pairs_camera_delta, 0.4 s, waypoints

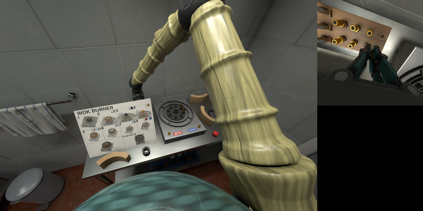R -146 23 834, -1 73 69, 96 -18 20, 8. Base. Camera 680, 0 -72 -69

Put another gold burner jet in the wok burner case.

position x=+147 y=-43 z=-18 rotation rx=+0.1 ry=-1.3 rz=-1.6 grip=-8 | base forward=+0 left=+0 turn_left=+0.0
